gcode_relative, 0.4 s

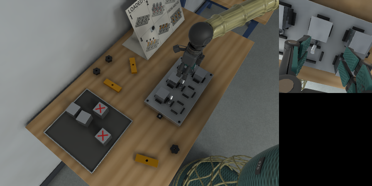R 580 -276 114, 0 0 -100, -5 -100 1, 67. Base. Camera 497 288 855, 24 -40 -88, -84 -55 2

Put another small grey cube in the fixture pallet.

G91 G1 X67.8 Y82.2 Z-5.6 A-0.3 B-0.1 C0.7 S66.6
